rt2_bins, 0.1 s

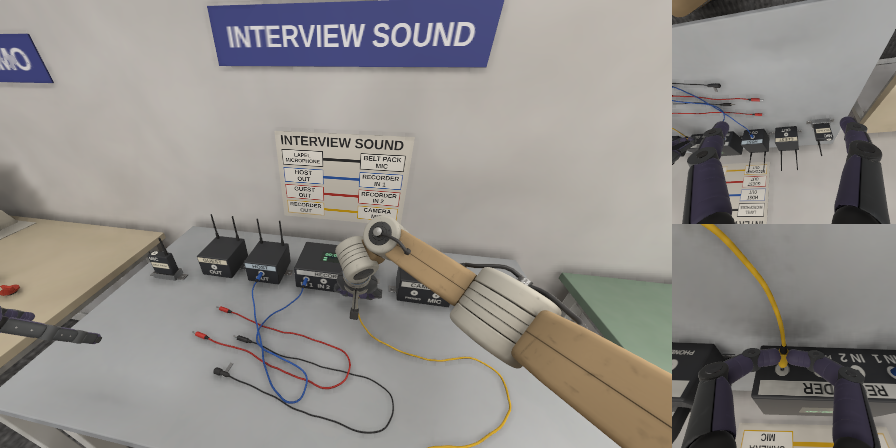R 580 -104 35, 42 -12 -90, 26 96 0, 5, tips 0 -11 130, 0 10 131. L 410 422 198, 47 -17 -87, 35 94 0, 126, tips 0 75 146, 0 -74 147. Base. Head -5 32. Camera 110 -5 561, 84 -7 -53, -9 -100 0

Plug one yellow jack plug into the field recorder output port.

0 129 128 128 128 128 128 255 128 128 128 128 128 128 128 128 128 128 128 128 0 128 128 128 128 128 128 128 128 128 128 128
